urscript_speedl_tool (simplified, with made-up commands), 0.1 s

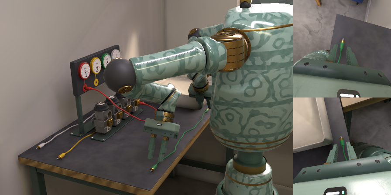R 243 588 1476, 24 86 46, 88 1 -47, 28. L 7 588 1030, -24 87 -43, -89 -2 46, 28. Camera 628, -1 34 94, 100 4 0

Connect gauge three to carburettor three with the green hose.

right: speedl(in_tool([-0.008, -0.006, 0.075, 0.00, 0.00, 0.00]), a=5)
right: rq_move(191)
left: speedl(in_tool([-0.007, -0.001, 0.072, 0.00, 0.00, 0.00]), a=5)
left: rq_move(190)
